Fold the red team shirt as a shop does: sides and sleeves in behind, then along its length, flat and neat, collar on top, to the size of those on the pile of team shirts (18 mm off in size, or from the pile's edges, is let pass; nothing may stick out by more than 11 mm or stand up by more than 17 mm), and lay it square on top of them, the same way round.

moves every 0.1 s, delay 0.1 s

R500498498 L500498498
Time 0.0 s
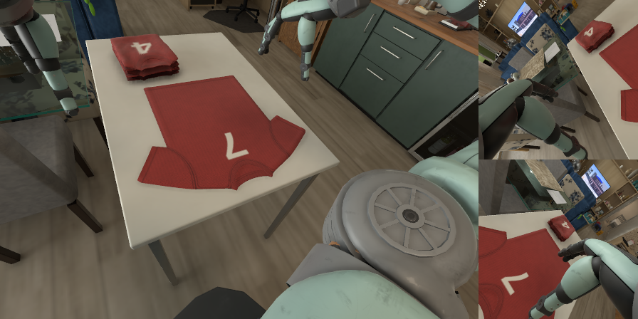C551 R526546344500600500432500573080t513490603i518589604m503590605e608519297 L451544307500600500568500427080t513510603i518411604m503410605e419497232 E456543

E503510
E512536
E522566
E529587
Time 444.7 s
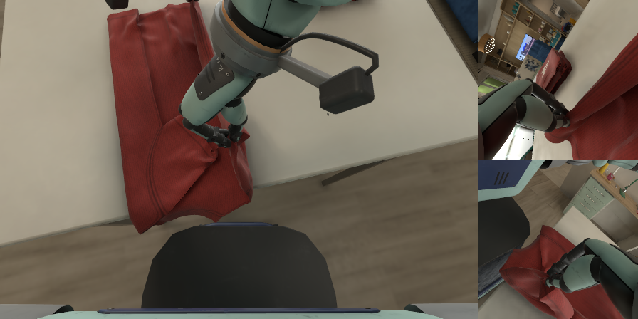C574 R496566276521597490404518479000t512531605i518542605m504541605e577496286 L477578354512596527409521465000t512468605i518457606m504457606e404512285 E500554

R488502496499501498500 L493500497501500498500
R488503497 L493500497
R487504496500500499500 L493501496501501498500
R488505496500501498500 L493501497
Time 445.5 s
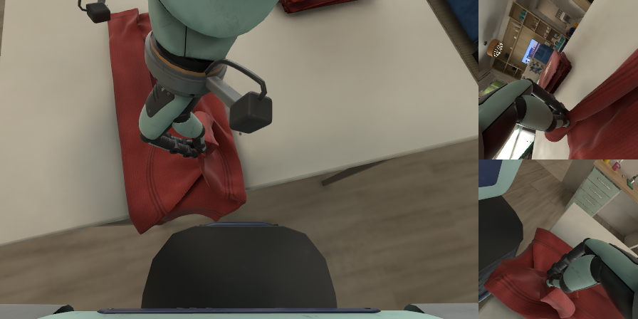C574 R484570273527595488405525481000t512531605i518542605m504541605e560495289 L470580352518594529410528467000t512468605i518457606m504457606e395518281 E500554

R490507497 L495502497501500498500
R490508497 L496502497
R490508496500500500500 L495503498501500499500
R490509497 L495503498501501499500
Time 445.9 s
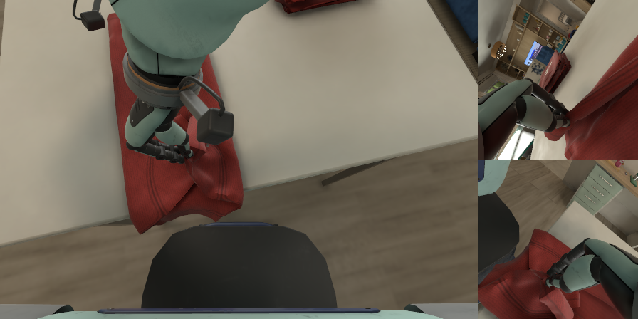C574 R479574273528595488405526481000t512531605i518542605m504541605e555496290 L468581351520593530410530467000t512468605i518457606m504457606e393521280 E500554

R491510497 L495504497500501498500
R491510497500500499500e485505501 L496504498500500498500
R492510497 L496504498501500499500
R494508497 L497504498
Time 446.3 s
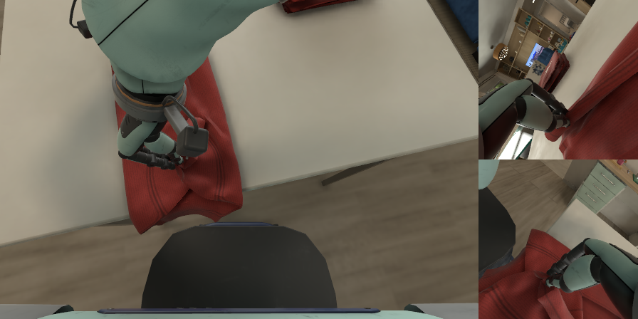C574 R474579271530595487406527481000t512531605i518542605m504541605e547498290 L465584351523592531411533468000t512468605i518457606m504457606e390525278 E500554

R495506498 L499503498500500499500
R497505498 L500501498
R498503498 L499500498
hold
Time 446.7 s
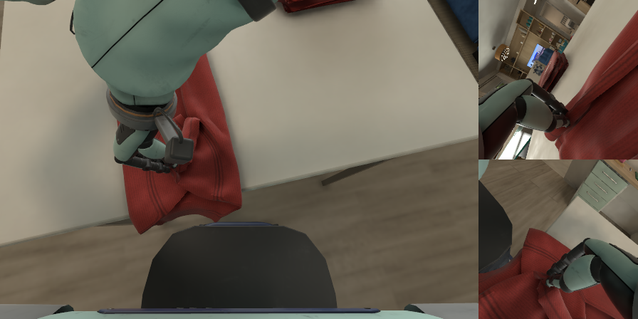C574 R472582271530595487406527481000t512531605i518542605m504541605e544500290 L464585350524592531411534468000t512468605i518457606m504457606e389527278 E500554

hold
hold
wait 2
R502499500 L503498499
hold
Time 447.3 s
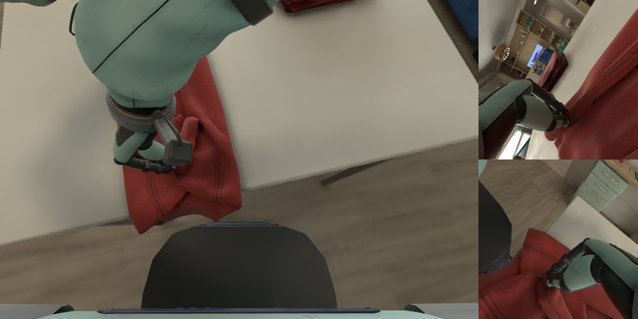C574 R472582271530595487406527481000t512531605i518542605m504541605e544500290 L465585350524592531411534468000t512468605i518457606m504457606e389527278 E500554

R502498499
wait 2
R501499499
hold
R501500499 L501499499
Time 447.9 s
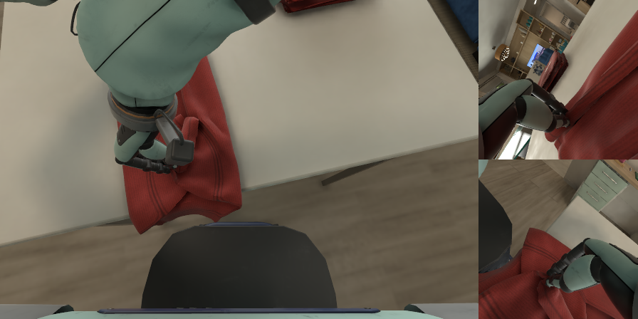C574 R472582271530595487406527481000t512531605i518542605m504541605e545500290 L465585350524592531411534468000t512468605i518457606m504457606e390527278 E500554

R500501499
R499502499 L501499499
R499503498 L500499499
R500503498 L500499499
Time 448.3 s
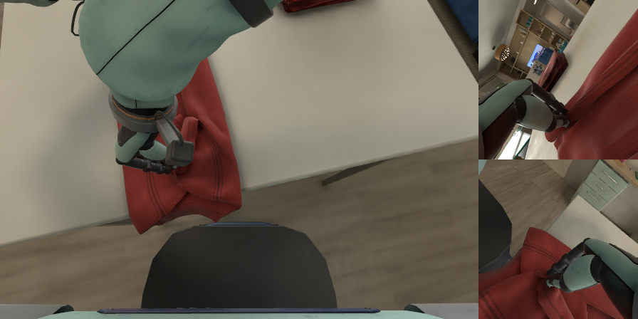C574 R472583271530595487406527481000t512531605i518542605m504541605e544501291 L465586350524592531411534468000t512468605i518457606m504457606e389527278 E500554

R500502499 L501499499
hold
hold
hold
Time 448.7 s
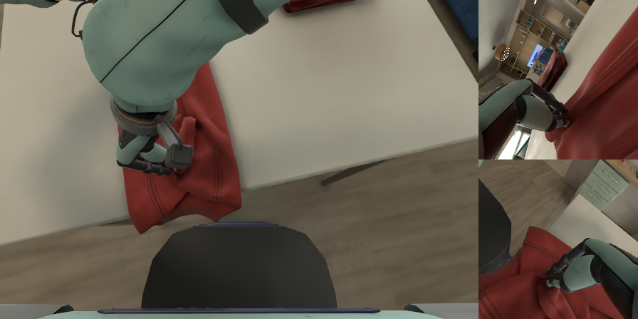C574 R471585271530595487406527481000t512531605i518542605m504541605e543501291 L464586350524592531411534468000t512468605i518457606m504457606e389528278 E500554

hold
Rt506539476i497476485m501489493 Lt507461476i497526485m500512492
Rt503520490i499493495m500501497 Lt504480490i499509495m500500497
Rt501495499i500514501m500514500 Lt501506499i500489500m499487500
Rt501485500i500519500m500518500 Lt501516500i500482500m499483500
Rt501481500i499520499m500520501 Lt501519500i499481499m499483500
Rt500486500i499512499m500511500 Lt500514500i500487499m500490500
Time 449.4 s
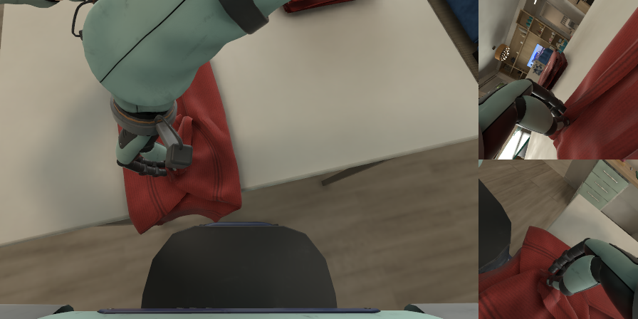C574 R471585271530595487406527481009t513530604i518551606m503552604e543501291 L464586350524592531411534468010t512470604i518449606m504447605e389528278 E500554

Rt500495500i500504500m500504501 Lt500505500i500496500m500497500
hold
Lm500501500
Ri500499500 Li500501500
hold
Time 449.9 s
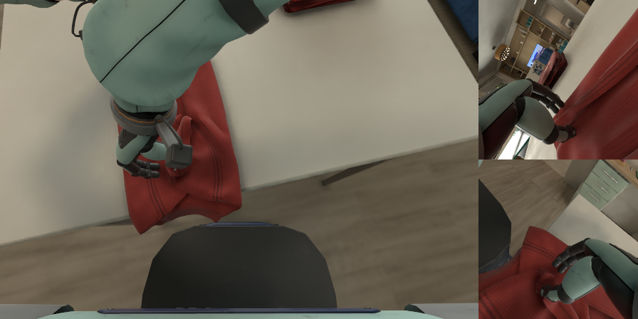C574 R471585271530595487406527481032t513517605i518562605m503562606e543501291 L464586350524592531411534468032t513483605i518438605m504438605e389528278 E500554

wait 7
R501496499 L500496499
R500493499 L500492498
R499490498 L500487498
R499488498 L499485498
R500487499 L498484498
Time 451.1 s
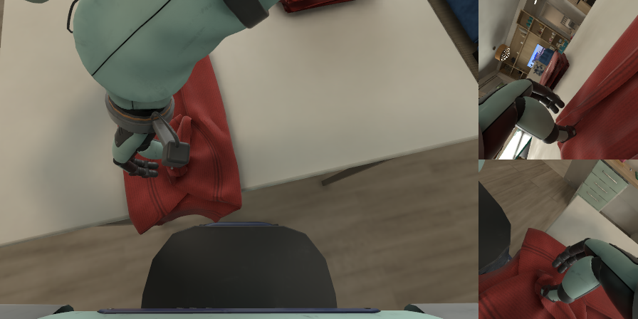C574 R471582270530595488406527481032t513517605i518562605m503562606e544500290 L464583350524592531411534468032t513483605i518438605m504438605e389525277 E500554

R499486499 L497483498
R499486500 L496483498
R499487501 L495485498
R500490502 L496488498
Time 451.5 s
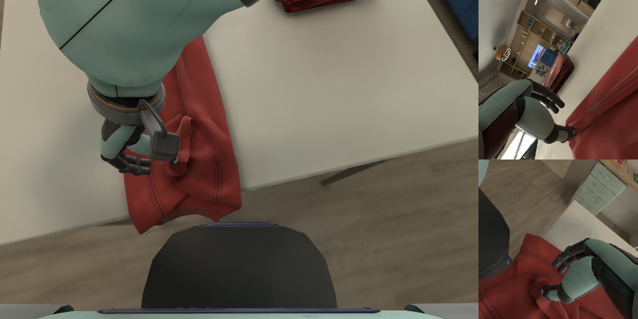C574 R470576271530595488406527481032t513517605i518562605m503562606e545498289 L462576350524592531411534468032t513483605i518438605m504438605e388522275 E500554

R500492501 L498491498
L500495498
hold
hold
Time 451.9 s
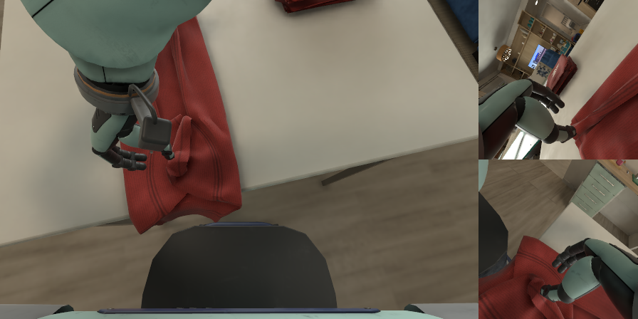C574 R470574272530595488406527481032t513517605i518562605m503562606e545498289 L461574350524592531411534468032t513483605i518438605m504438605e387521274 E500554

R502499500501501501500t500497500i500503500m500503500
R503499501501501503500t500492500i500508500m500508500
R505500501501502506500t500490500i500510500m500510500e511500502
R507501503502503509500e515498501 L501498499
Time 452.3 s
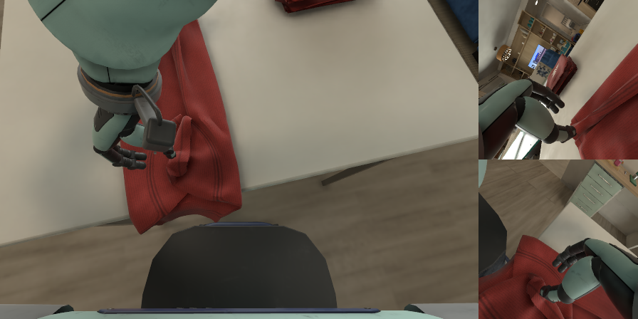C574 R470574272526596488405524482041t513513605i518566605m503566606e548497289 L461574350524592531411534468032t513483605i518438605m504438605e387521274 E500554

R509501504503504511500
R511501505503505513500
R511502506503505514500
R511502505503505515500
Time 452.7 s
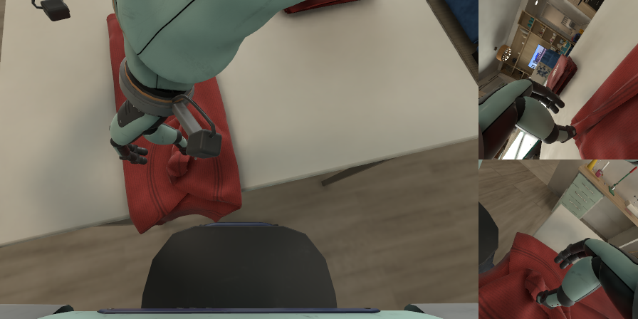C574 R473576275508599491401507490052t513507605i518572605m503572606e557494289 L461574350524592531411534468032t513483605i518438605m504438605e387521274 E500554

R510503504503505515500e503476483
R510503502503504514500e476459466
R510501502503504514500e468464465
R510501504503506514500e483486484
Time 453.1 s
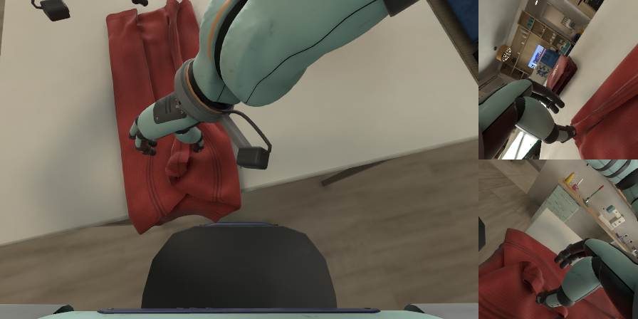C574 R476578277488599494401488495052t513507605i518572605m503572606e554483279 L461574350524592531411534468032t513483605i518438605m504438605e387521274 E500554

R509502506502506512500e500504503
R508502506502504510500e510510511
R506501503502503507500e511510512
R503500500501502504500e509508510
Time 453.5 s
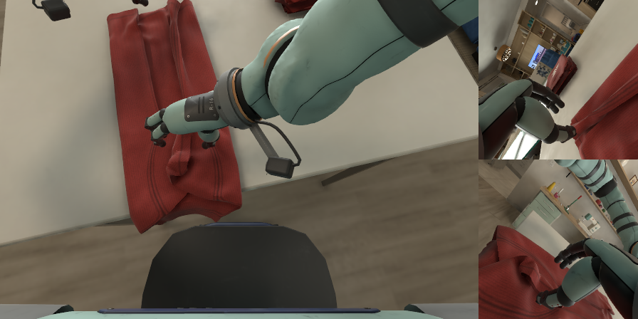C574 R480578280470595500405470502052t513507605i518572605m503572606e552480277 L461574350524592531411534468032t513483605i518438605m504438605e387521274 E500554

R501498498501501502500
hold
hold
hold
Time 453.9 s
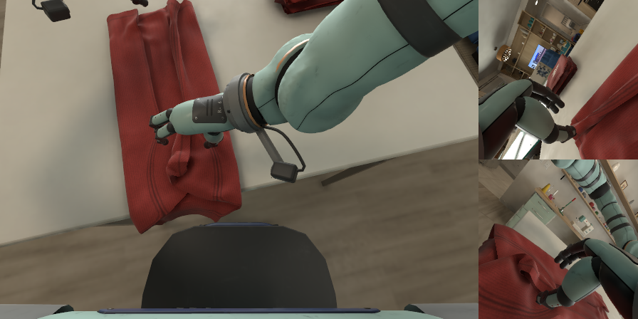C574 R480579280466594502406466503052t513507605i518572605m503572606e553482278 L461574350524592531411534468032t513483605i518438605m504438605e387521274 E500554

R501499498500500501500
R501500496e508508508
R501501494500499502500
R502501494500499503500
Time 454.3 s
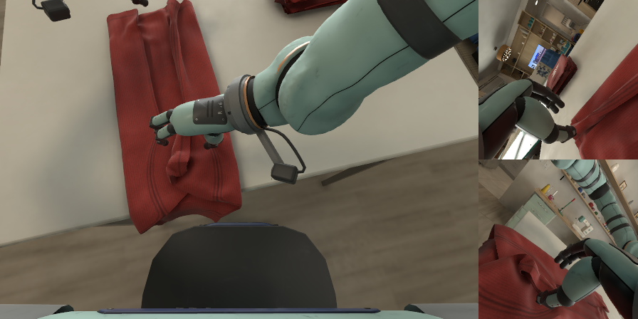C574 R480579280466594502406466503052t513507605i518572605m503572606e554483279 L461574350524592531411534468032t513483605i518438605m504438605e387521274 E500554

R501502493500500504500e505510510
R500503491500500504500e505513512
R499503491500500504500e504515512
R497503492500500505500e502516512
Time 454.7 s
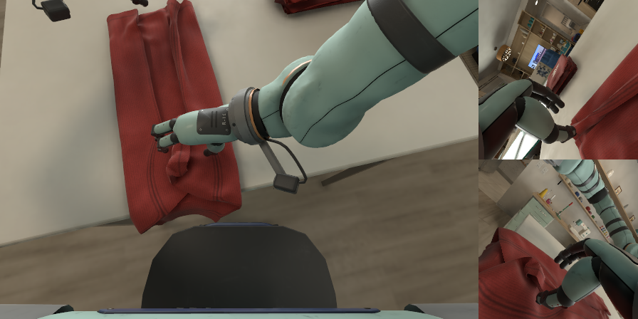C574 R480580277461592501408461503052t513507605i518572605m503572606e556487283 L461574350524592531411534468032t513483605i518438605m504438605e387521274 E500554

R496504494500499505500
R495504495500499505500
R493503495500500504500
R491503496500500502500
